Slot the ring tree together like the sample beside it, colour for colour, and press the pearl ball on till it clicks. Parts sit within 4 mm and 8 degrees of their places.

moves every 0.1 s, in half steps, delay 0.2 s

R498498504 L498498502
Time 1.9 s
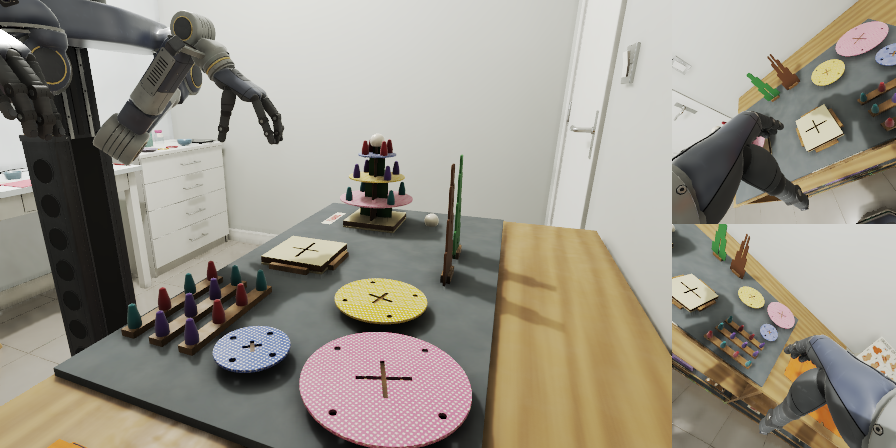C517 R402510377500600500595500470096t515488623i521606624m504606625r487607622l472604602e327517388 L454522462500600500405500530096t515512623i521394624m504394625r487393622l472396602e378525486

hold
R500498502 L500500504i501500500r500511501l500502501
L500500504i502500500m501500500r500542494l502524507
Li502500500m502500500r502563467l506554496
Lr503549448l507560468
Lr502521458l505536455
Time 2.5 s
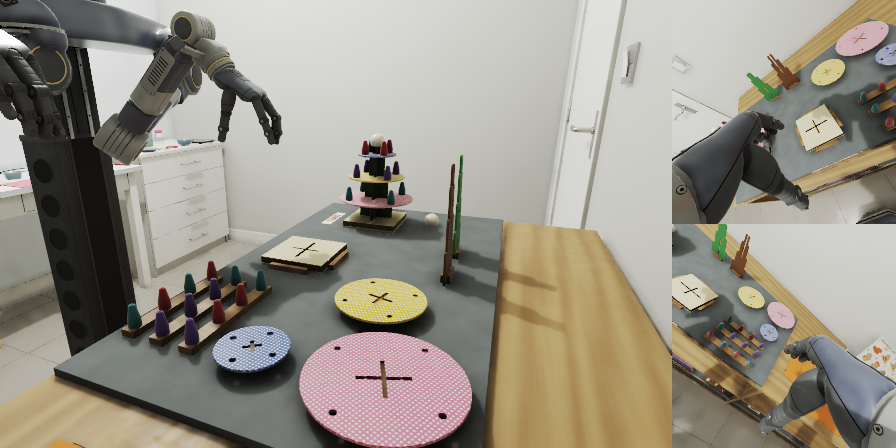C517 R402510377500600500595500470096t515488623i521606624m504606625r487607622l472604602e327517388 L454522462500600500405500530096t515512623i523395624m505394625r487425619l473413608e378525486

Ll501510466
Ll500499485
Lr500500498
Lr500500498l500499497
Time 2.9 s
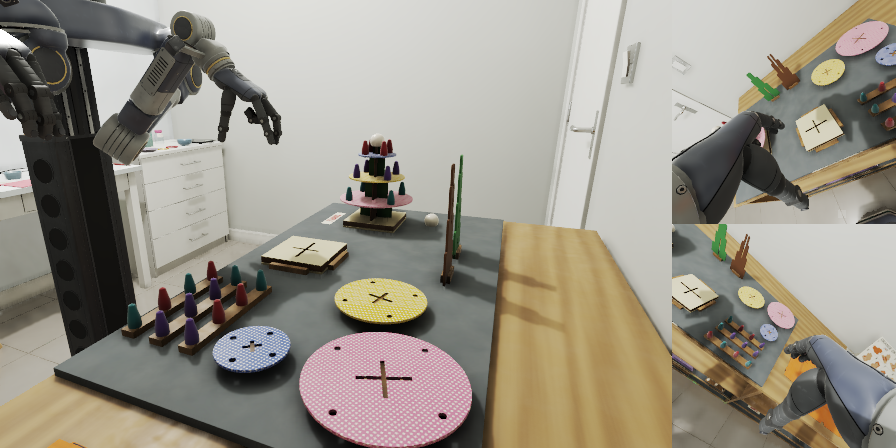C517 R402510377500600500595500470096t515488623i521606624m504606625r487607622l472604602e327517388 L454522462500600500405500530096t515512623i523394624m506394625r490461570l479462564e378525486

Ri501500500r500489501l500498501 Lr500500498
Ri502500500m501500500r500458494l502476507 Lr500500498
Rm502500500r502437467l506446496
Rm502500500r503451448l507440468 Lr500499499l501500500
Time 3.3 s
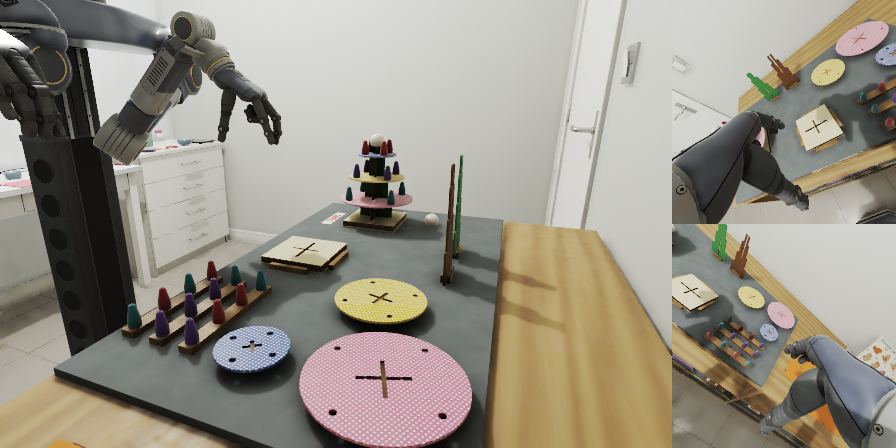C517 R402510377500600500595500470096t515488623i522605624m504606625r487598623l472602604e327517388 L454522462500600500405500530096t515512623i523394624m506394625r490461568l478461560e378525486

Ri501500500l505464455 Lr500499499
Rl501490466
Rl500501485
Rr500500498
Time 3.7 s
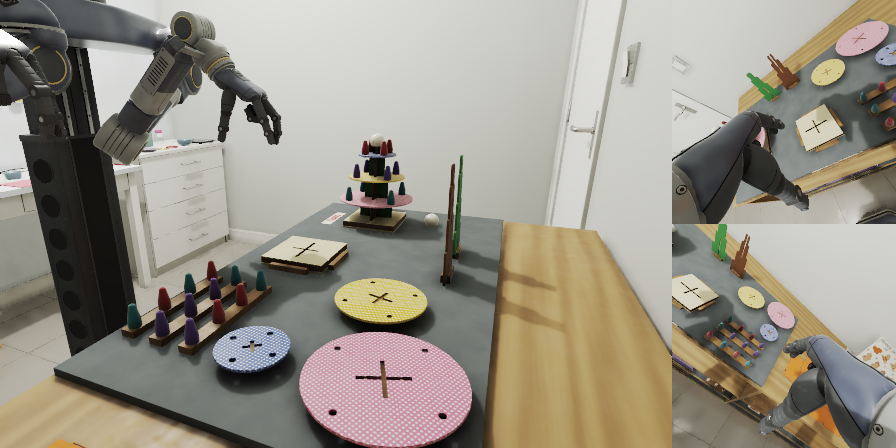C517 R402510377500600500595500470096t515488623i523605624m506606625r490539572l479538569e327517388 L454522462500600500405500530096t515512623i523394624m506394625r490460567l479461559e378525486

Rr500501496l500501497 B503497499
Rr500501496 B510488495
Rr500500498 B519475490
Rr500500499 B527464485
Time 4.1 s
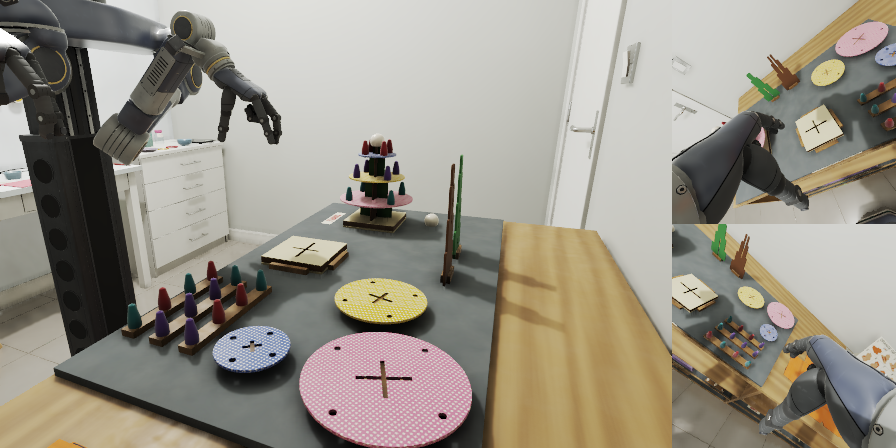C517 R402510376500600500595500470096t515488623i524605624m506606625r490540568l478539560e328517388 L454522461500600500405500530096t515512623i523394624m506394625r490460566l479461559e378525485

B532458482
B534455481
B533456482
B530461484
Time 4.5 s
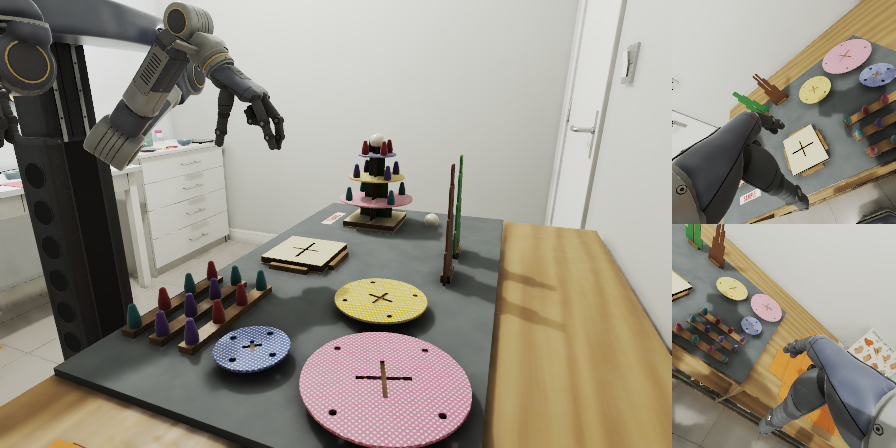C517 R402510358500600500594500466096t515488623i524605624m506606625r490540566l478539559e329517373 L458522441500600500406500534096t515512623i523394624m506394625r490460566l479461559e383525468

B523469487
B515480491
hold
hold
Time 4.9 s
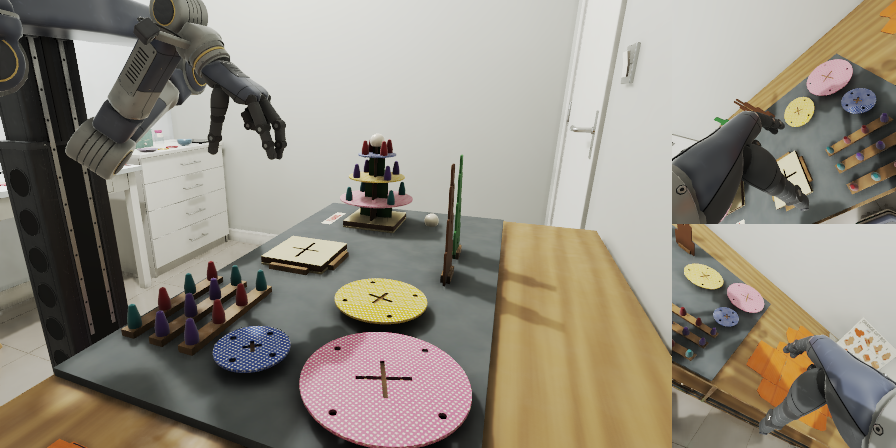C517 R402511333500600501592500461096t515488623i524605624m506606625r490540566l478539559e329517354 L462522413500600501408499539096t515512623i523394624m506394625r490460566l479461559e388525446

hold
hold
hold
hold
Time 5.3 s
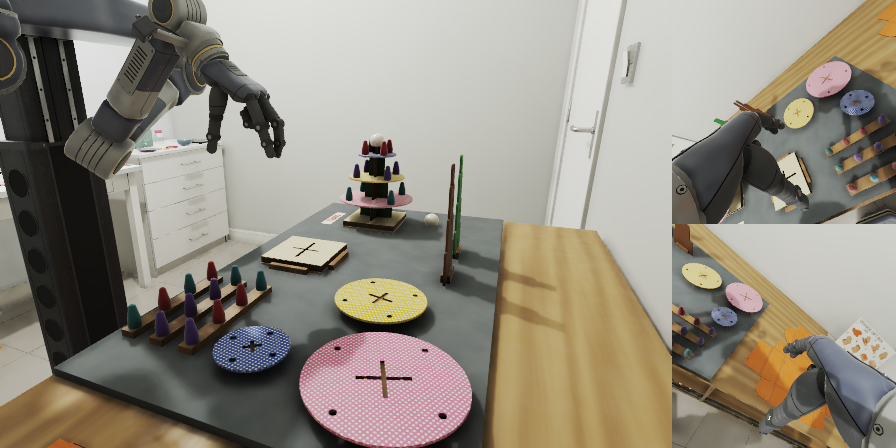C517 R402509334500600500592500461096t515488623i524605624m506606625r490540566l478539559e329517352 L462521414500600500408500539096t515512623i523394624m506394625r490460566l479461559e388525444

hold
hold
R497496508
hold
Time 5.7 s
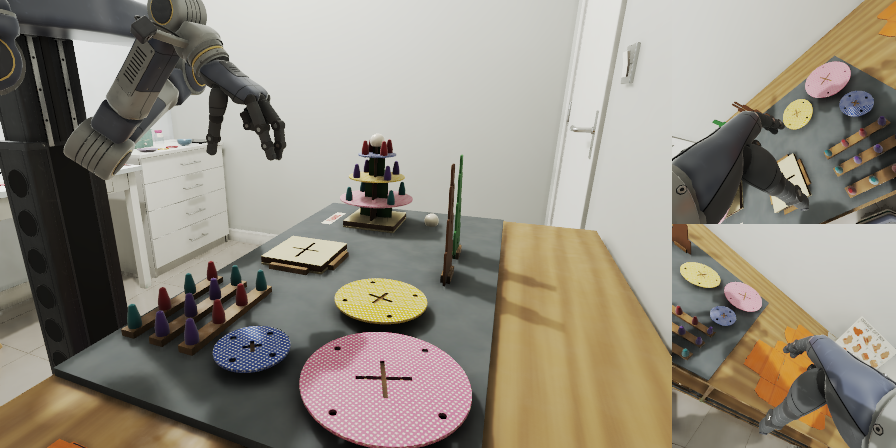C517 R402510332500600501592500461096t515488623i524605624m506606625r490540566l478539559e329517352 L462522412500600501408500539096t515512623i523394624m506394625r490460566l479461559e389525444

R502498502500502500500t500504501i500493501m500496500 L502496502t500496501i500507501m500504500
R516496501502510502500t500512501i500485501m500488500 L520484502t500488501i500515501m500512500
R536496503502520504500i500486500m500488500 L544472504i501514500m500512500
R556508505503532506500t500513500i500489500m500488500 L574472506498500498500t500487500i501511500m500512500
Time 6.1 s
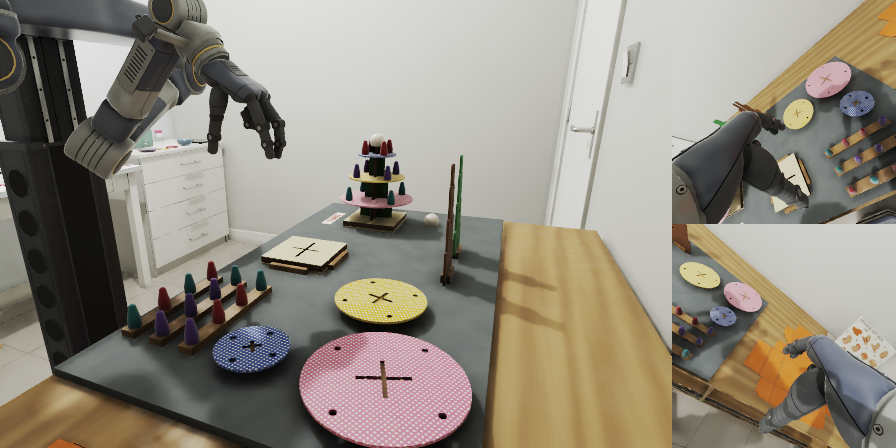C517 R402510333500600500592500460096t515489623i524603625m506605625r490540566l478539559e329517351 L462522413500600500408500539096t515511623i523397625m506395625r490460566l479461559e389525444

R572524504503542508500t500512500i500488500m500488500e545470464 L597478511498500496500t500488500i500512500m500512500
R574530505505546508500t500513500i500488500m500488500e541452463 L607484511498500496500t500487500i500513500m500512500
R570532504507546507500t500513500i500488500m500488500e537436467 L610488510496500496500t500487500i500512500m500512500
R564532504507548507500t500511500i500488500m500488500e543428468 L608490509496500496500t500489500i500512500m500512500
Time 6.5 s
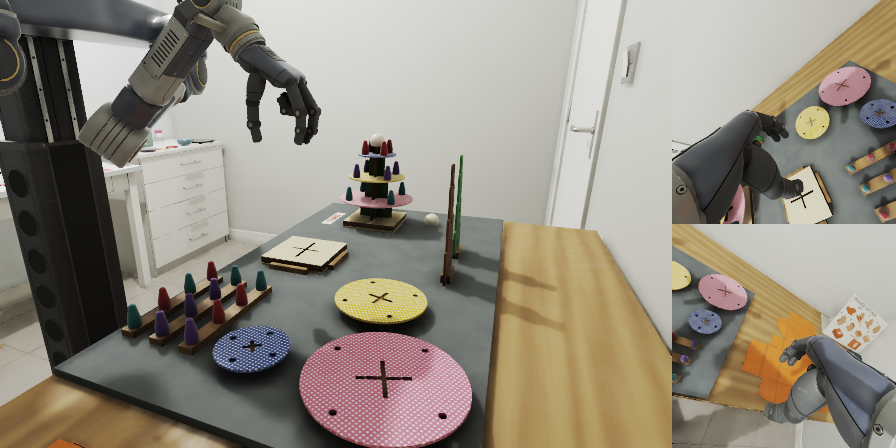C517 R416513333495600504578507437062t515507624i524582625m506586625r490540566l478539559e337511345 L480516414501600500408501539062t515493624i524418625m506414625r490460566l479461559e400518438

R560532503508550505500t500510500i500489500m500488500e549430472 L608492509497500494500t500490500i500511500m500512500
R558532503508550505500t500509500i500495500m500489500e562448475 L610496510t500491500i500505500m500511500
R556530501510548505500t500508500i500496500m500495500e568456480 L610498510497498494500t500492500i500503500m500505500
R556532503510548503500t500503500i500498500m500496500e571462486 L610500510t500497500m500504500e575474513
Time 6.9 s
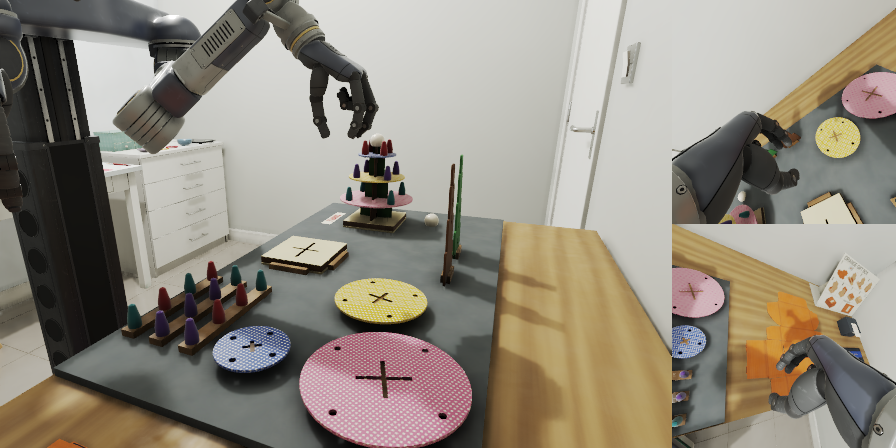C517 R430521334492599513550515415033t515521624i524568625m506571625r490540566l478539559e346496338 L505514415504600498408504539033t515479624i524433625m506429625r490460566l479461559e417512435

R554528503510548501500i500499500m500499500e569464492 L608498507497500494500m500501500e575468519
R550530502510548501500t500506499i500496499m500495499r500500499l501500499e571480496 L606502509t500494499i499505499m500505499r500500499l500500499e576470525
R550532502510548501500t500502500i500499500m500499500r500501500l501500500e574500499 L604510509498500496500t500498500i500501500m500501500l500501500e578476531
R552532503510548499500t500506499i500497499m500497499r500500499e570494502 L592516506496500496500t500493498i500503499m500503498r500500499l500500499e569480532
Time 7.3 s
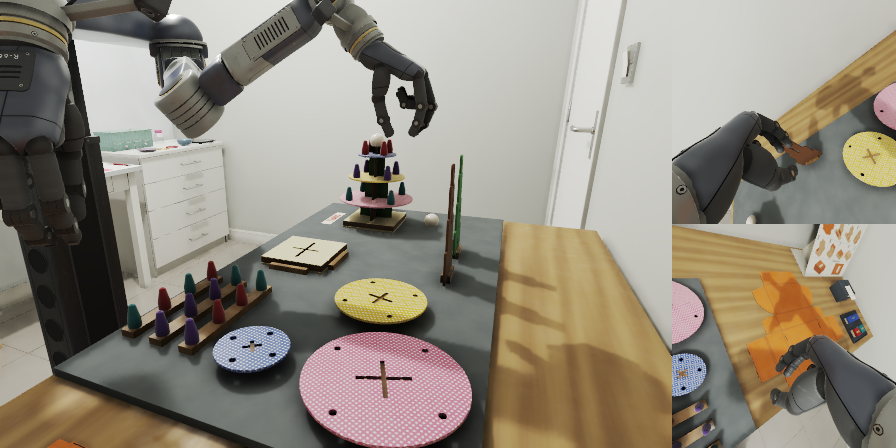C517 R441527334495597522520522405025t515526624i524565625m506566625r490540566l478539559e362487335 L526514417507600497408507539025t515474624i524434625m506434625r490460566l479461559e434505438

R552532503510548499500t500499500i500502500m500501500r500500501e566494506 L572526506t500501500i500498500m500498500r500500501l500500501e552492531
R550530504510548497500e566508508 L538534505498498496500e523508516
R548530504510548497500e563518510 L510536503
R548532504508548497500 L498522500
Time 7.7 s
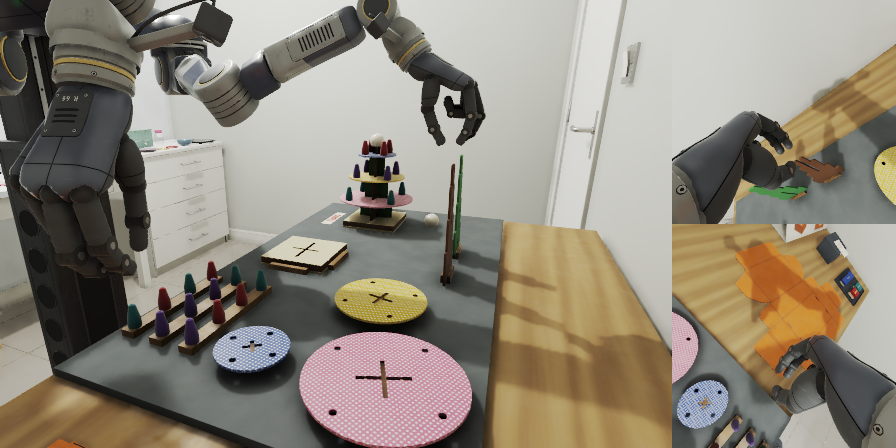C517 R454535334506595530481531407019t515530624i524564625m506564625r490540566l479539559e377486335 L548519418509600496408510539019t515469623i523436625m506436624r490460566l479461559e449500445

R550534502508548495500 Lr500500499
R552536505509548493500 L498502502
R552536505509548493500
R554536507507546493500
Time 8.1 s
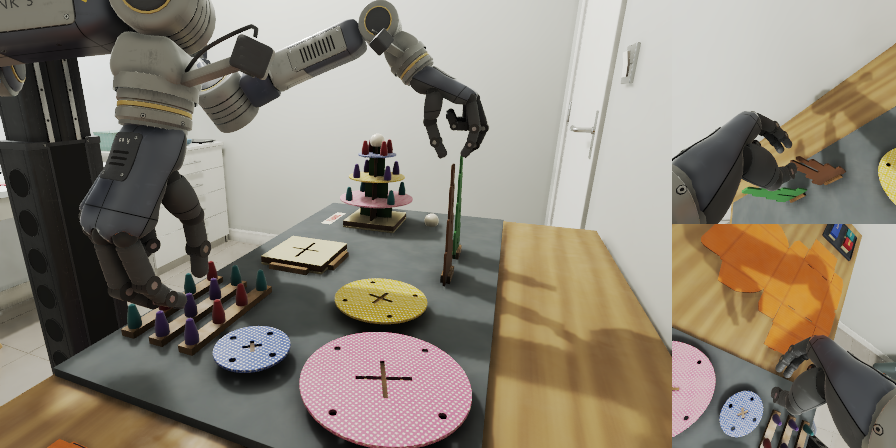C517 R466543335521592533450539422021t515529624i524565625m506565625r490540567l479539559e390491338 L548523418510599496408511538022t515471624i523435625m506434625r490460566l479461560e449503445

R556538507507546491500
R556542507505548490500e553522531
R556548507505548490500e555516533
R554550507505544490500e553524537
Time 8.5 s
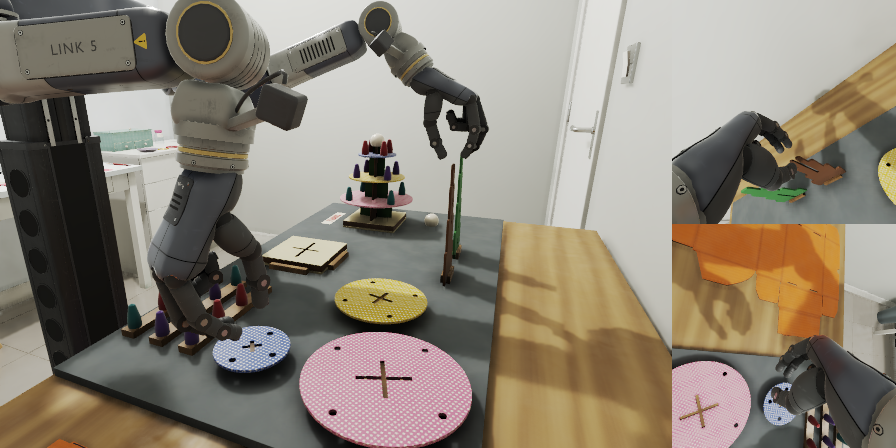C517 R479552335537589528429546447021t515528624i524565625m506565625r490540567l479539559e401497343 L548523418510599496408511538022t515471624i523435625m506434625r490460566l479461560e449503445

R548552506503538490500e547532538
R528550504501526494500
R508542503
R498522502500502498500
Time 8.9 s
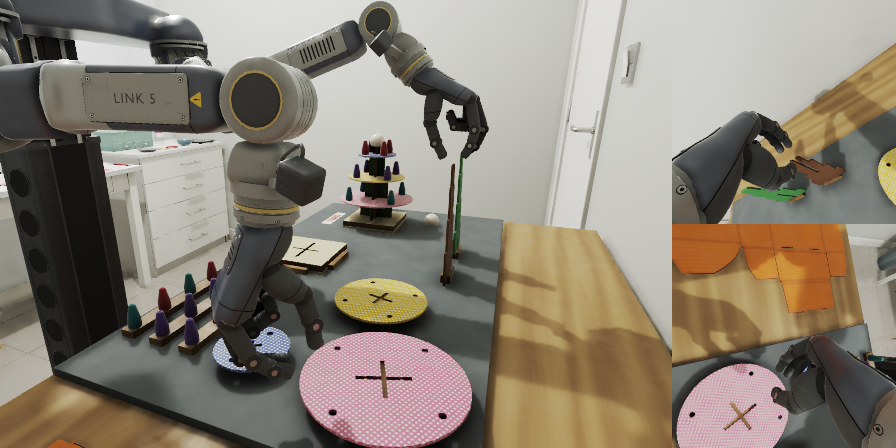C517 R491563336549585517419552473021t515528624i524565625m506565625r490540567l479539559e411502351 L548523418510599496408511538022t515471624i523435625m506434625r490460566l479461560e449503445

R498504504
hold
hold
L500498504
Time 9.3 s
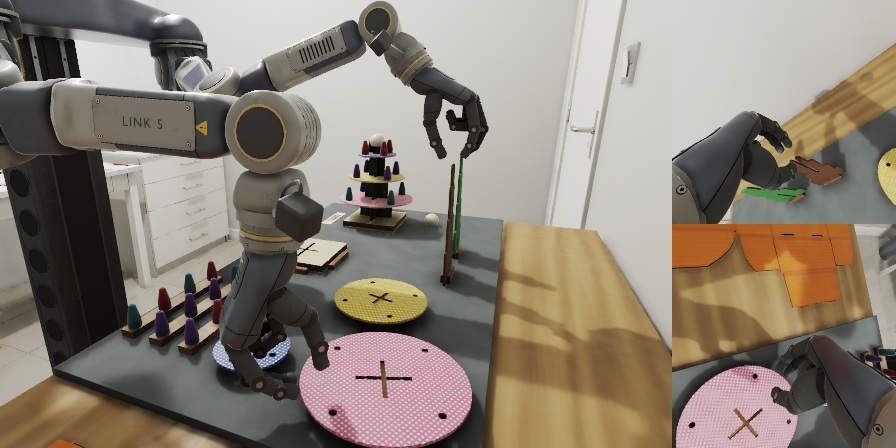C517 R491568336551585516419553475021t515528624i524565625m506565625r490540567l479539559e412505352 L548523418510599496408511538022t515471624i523435625m506434625r490460566l479461560e449503445

hold
R498496504 L498496504
R496494504 L497496506
R496496504
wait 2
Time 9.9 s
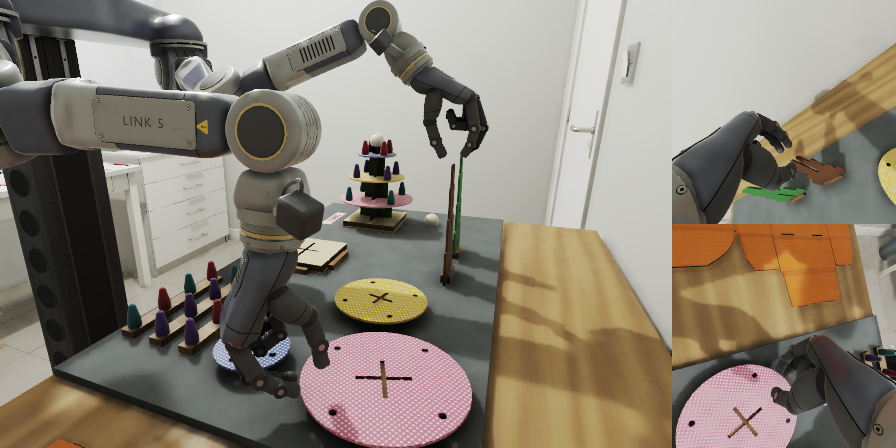C517 R491568336550585516419553475021t515528624i524565625m506565625r490540567l479539559e412505352 L548523418510599496408511538022t515471624i523435625m506434625r490460566l479461560e449503445

hold
L498514502500502500500
L500530500
L500544500
L500550502
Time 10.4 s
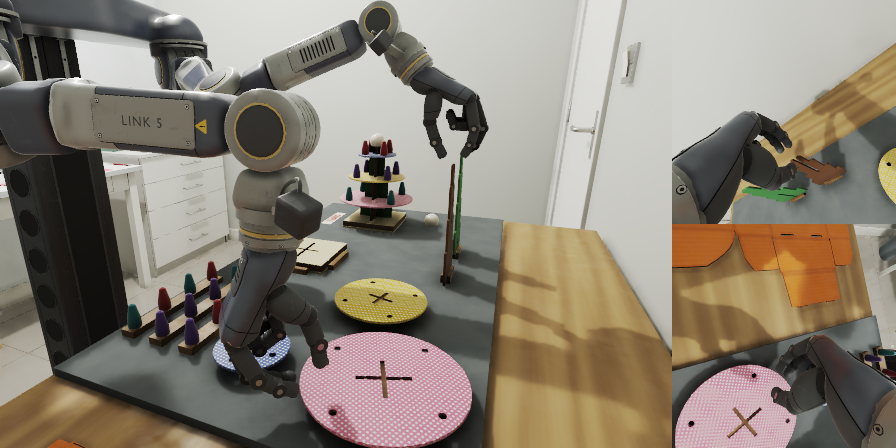C517 R491568336550585516419553475021t515528624i524565625m506565625r490540567l479539559e412505352 L548524418510599496408511539022t515471624i523435625m506434625r490460566l479461560e449504445

L500550502
L498546502t500497500i500503500m500503500
L498538502t500496500m500504500
L500526502i500504500m500504500
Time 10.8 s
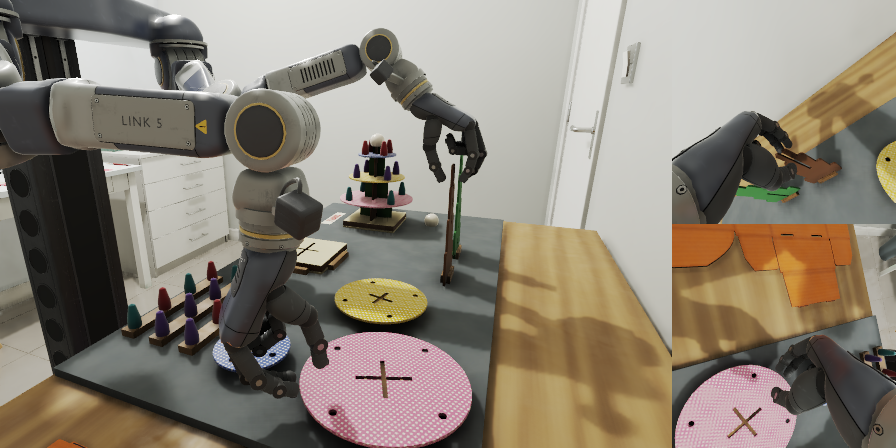C517 R491568336550585516419553475021t515528624i524565625m506565625r490540567l479539559e412505352 L549534418510599496408511539022t515471624i523435625m506434625r490460566l479461560e448509446

L500514504t500497500i500504500m500504500
Lt500497500i500504500m500504500
L498498504t500497500i500504500m500504500
Lt500497500i500504500m500504500
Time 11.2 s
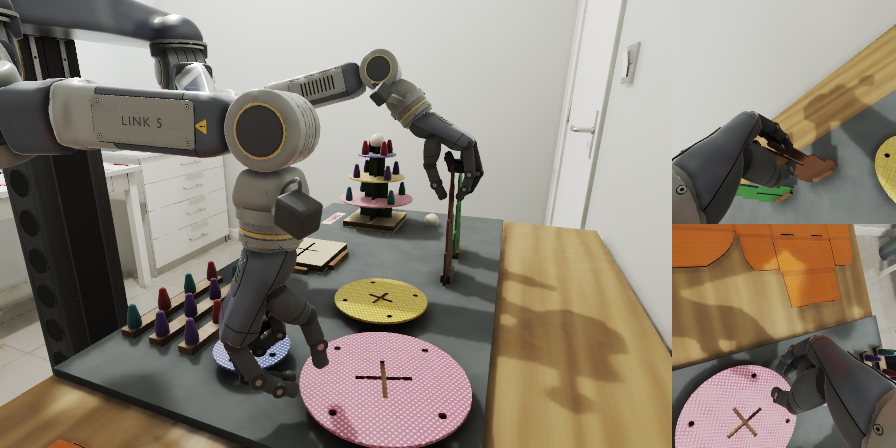C517 R491568336550585516419553475021t515528624i524565625m506565625r490540567l479539559e412505352 L549541418510599496408510539013t515467624i523439625m506439625r490460566l479461560e447513447

Lt500497500i500504500m500504500
Lt500497500i500504500m500504500
Lt500497500i500504500m501504500
L498496502t499500500m500502500
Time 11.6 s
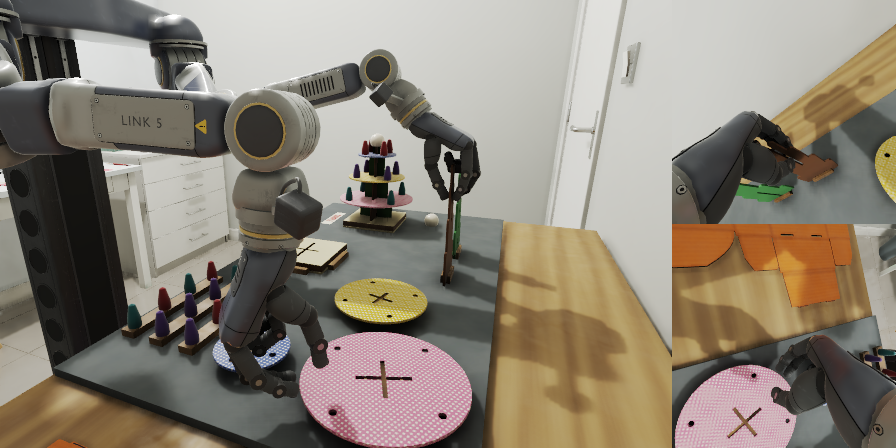C517 R491568336550585516419553475021t515528624i524565625m506565625r490540567l479539559e412505352 L549541418510599496408511539004t515464624i523444625m506444625r490460566l479461560e447513447

L498480502t501484494i498507497m499507496r500500499l500500499
L496462504t504466482i496515492m498515490r500500497l501500497
L481454510t508454469i495522487m498521485
L460458519t507457470r500500497l501499497e476492482
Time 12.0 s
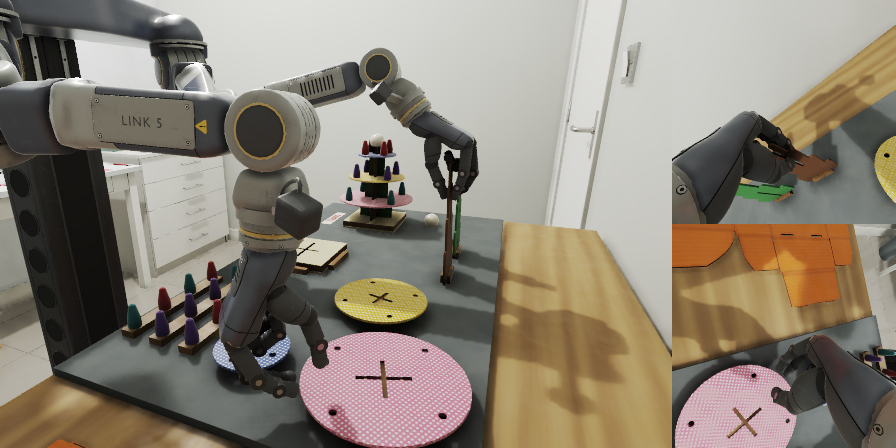C517 R491568336550585516419553475021t515528624i524565625m506565625r490540567l479539559e412505352 L548539418510599496409511539000t515462624i523448625m506447625r490460566l478461560e447512447

L435466528t507457471i496524486r500500497
L415472535500500502500i495524487r500500497l500500498
L404480538m498521486r500500497l500500498
L402484540e435524484
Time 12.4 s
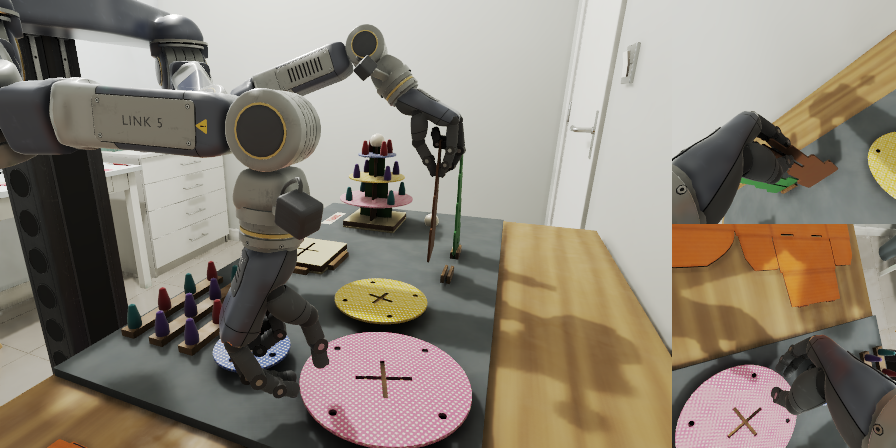C517 R491568336550585516419553475021t515528624i524565625m506565625r490540567l479539559e412505352 L541530421510599496408511539000t516459623i523447625m507448624r490460562l479460556e441512443

L402490540m498521486r500499497l500499498
L402492542502500502500
L404492542
L402494540502500504500r500499499l500499498e442522503
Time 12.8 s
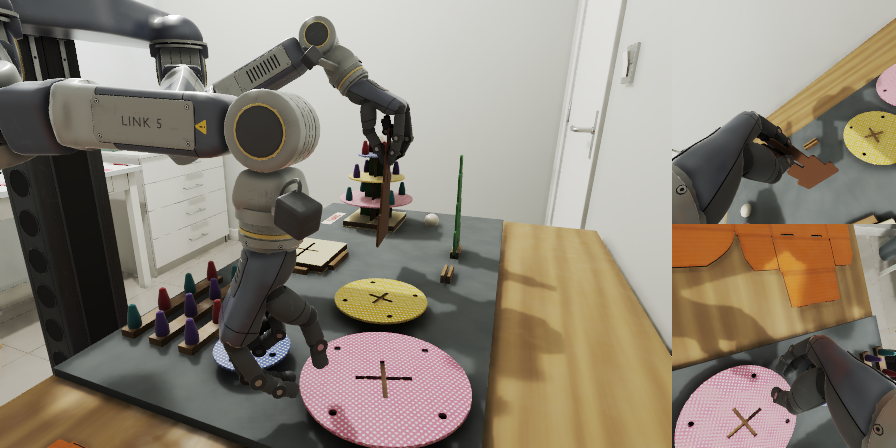C517 R491568336550585516419553475021t515528624i524565625m506565625r490540567l479539559e412505352 L520527429510599495408511539000t516459623i524447625m506448624r490460559l479460553e426518440

L402498540e439522505
L404504540e439526511
L417512535t506458472r499499499e444530517
L433520528
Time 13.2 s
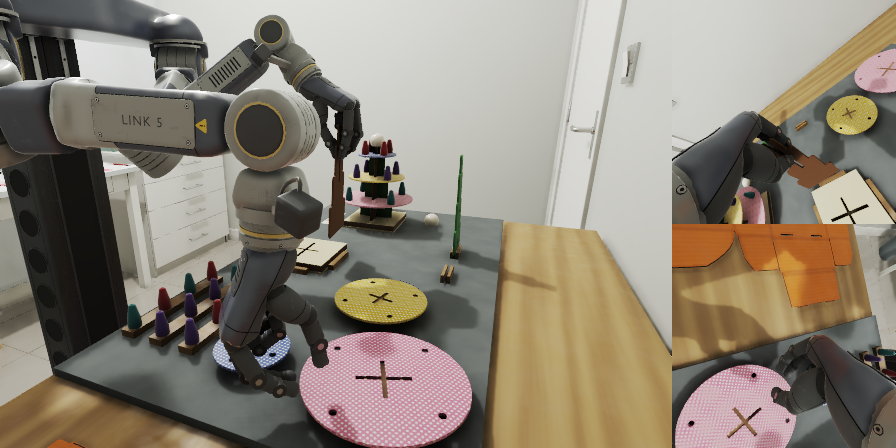C517 R491568336550585516419553475021t515528624i524565625m506565625r490540567l479539559e412505352 L499526437509600496408510539000t516459623i524447625m506448624r490459557l478458551e412524441

L460530519
L483534509
L496524504
hold
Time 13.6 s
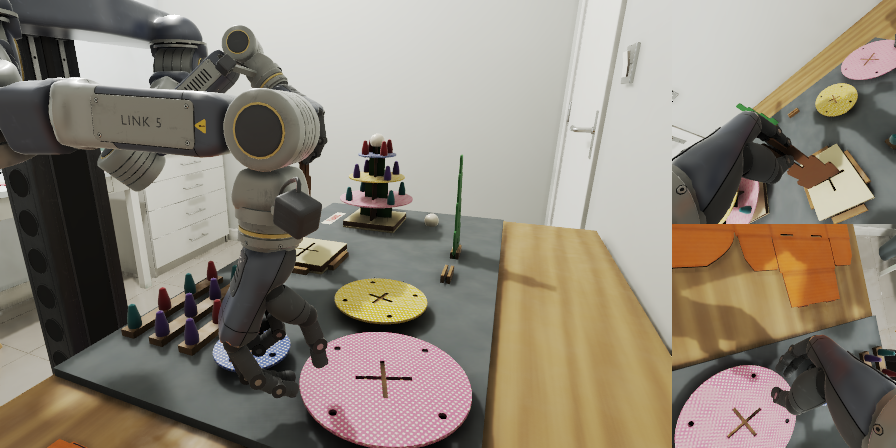C517 R491567336550585516419553475021t515528624i524565625m506565625r490540567l479539559e412505352 L484530442508600496408509539000t516459623i524447625m506448624r490458556l478458551e401532446

hold
hold
hold
hold
L500500502
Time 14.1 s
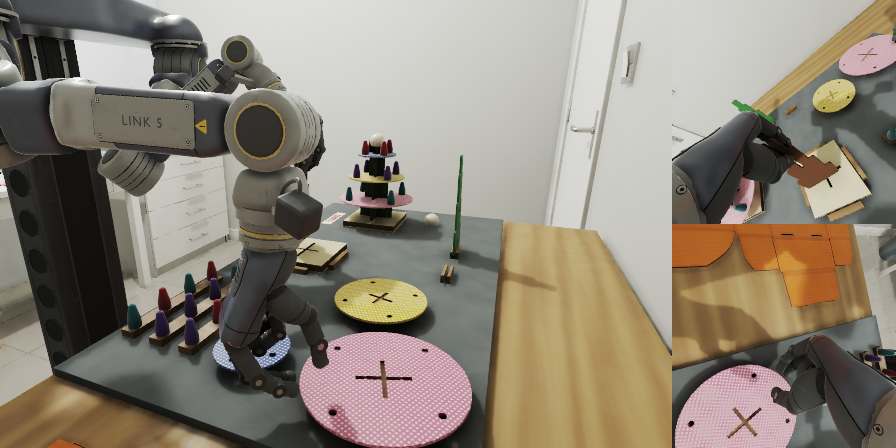C517 R491568336550585516419553475021t515528624i524565625m506565625r490540567l479539559e412505352 L484533443508600497408509539000t516459623i524447625m506448624r490458556l478458551e400534447

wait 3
L498502502498504498500
L498506502494506495500
L498506504492508495500
L498506504492506495500
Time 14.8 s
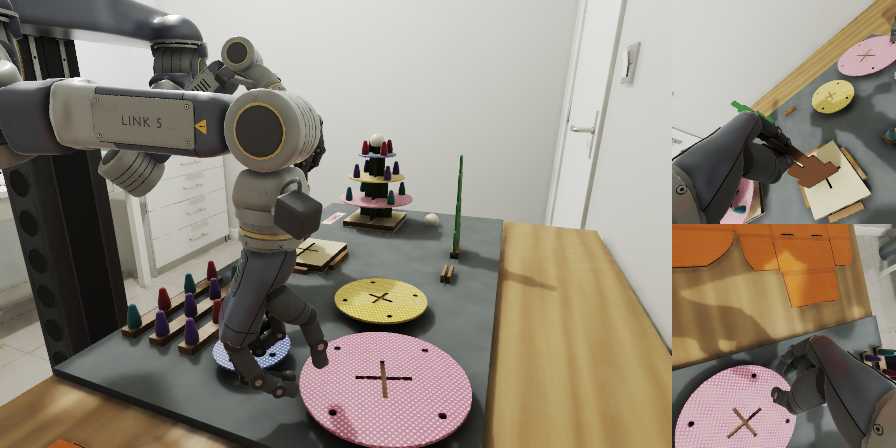C517 R491568336550585516419553475021t515528624i524565625m506565625r490540567l479539559e412505352 L484534442509600496409510540000t516459623i524447625m506448624r490458556l478458551e400535448

L500510504496504496500
L500514504
L500516504i494525486m498521487r500499499
L498516502
